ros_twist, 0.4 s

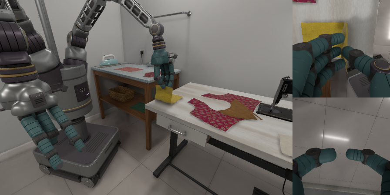R 477 -567 181, 0 -1 -100, 96 -28 0, 20, tips 0 -26 208, 37 164 206, 0 23 211, -37 164 206. L 826 40 237, 18 -6 -98, -47 -88 -3, 0, tips 0 16 232, 37 -5 233, 0 -11 236, -37 0 233. Camera 943 -834 514, -25 88 -39, 96 27 -2

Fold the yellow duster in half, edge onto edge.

right_twist: {linear: {x: 0.000, y: 0.000, z: 0.000}, angular: {x: 0.00, y: 0.00, z: 0.00}}
right_gripper: {position: 0.021}
right_thumb: {thumb_x: 0.000, thumb_y: 0.000, thumb_z: 0.000}
right_index: {index_x: 0.000, index_y: 0.000, index_z: 0.000}
right_middle: {middle_x: 0.000, middle_y: 0.000, middle_z: 0.000}
right_ring: {ring_x: 0.000, ring_y: 0.000, ring_z: 0.000}
left_twist: {linear: {x: 0.081, y: 0.147, z: -0.060}, angular: {x: -0.46, y: 0.25, z: 0.00}}
left_gripper: {position: 0.000}
left_thumb: {thumb_x: 0.000, thumb_y: 0.000, thumb_z: 0.000}
left_index: {index_x: 0.000, index_y: 0.000, index_z: 0.000}
left_middle: {middle_x: 0.000, middle_y: 0.000, middle_z: 0.000}
left_ring: {ring_x: 0.000, ring_y: 0.000, ring_z: 0.000}
